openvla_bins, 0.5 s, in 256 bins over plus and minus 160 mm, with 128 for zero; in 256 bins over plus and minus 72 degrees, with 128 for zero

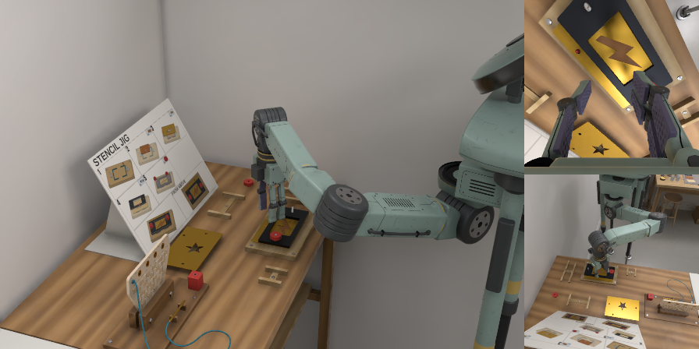R 20 89 1881, 0 88 47, 53 40 -75, 54. Base. Camera 1048, 1 -88 -47

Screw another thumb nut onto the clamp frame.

107 86 211 128 69 96 115 128 128 128
